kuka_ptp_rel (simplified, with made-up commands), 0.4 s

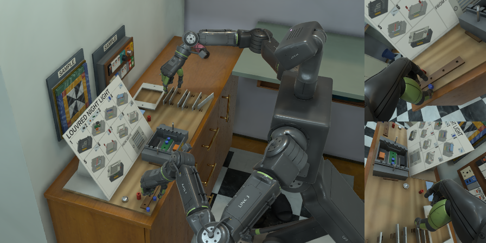R joints 89 59 -88 80 113 -62 -41, 548 -298 143, 0 1 -100, 55 83 0, 36, tips 15 11 124, 15 82 126, 6 43 74, -10 40 66, -22 39 59. L joints 44 58 -55 125 37 -77 57, 448 217 46, 0 -1 -100, -100 5 0, 12, tips 15 -28 124, 15 -67 126, 6 -43 74, -10 -40 66, -21 -39 59. Torso joints 355. Base. Camera 60 1225 1181, 22 -76 -61, -96 -29 2

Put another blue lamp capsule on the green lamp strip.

R: PTP_REL {A1 -0.01, A2 -0.04, A3 0.00, A4 -0.06, A5 0.01, A6 -0.01, A7 -0.02}
R: GRIP(36.5)
L: PTP_REL {A1 -1.35, A2 -0.27, A3 -0.72, A4 -0.62, A5 -2.13, A6 1.22, A7 0.26}
L: GRIP(11.7)
